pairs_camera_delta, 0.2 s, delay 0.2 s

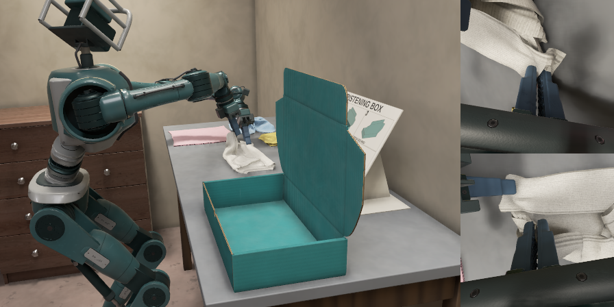R 24 -83 1699, 33 86 39, 38 25 -89, 4. L 70 -45 1774, 21 94 -27, -15 30 94, 5. Base. Camera 497, -4 -96 -29

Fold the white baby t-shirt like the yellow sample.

R: position x=-38 y=-4 z=+22 rotation rx=+0.3 ry=-7.5 rz=-3.1 grip=-4 | L: position x=+0 y=+1 z=+0 rotation rx=-0.1 ry=+0.0 rz=+0.0 grip=-5 | base forward=+0 left=+0 turn_left=+0.0
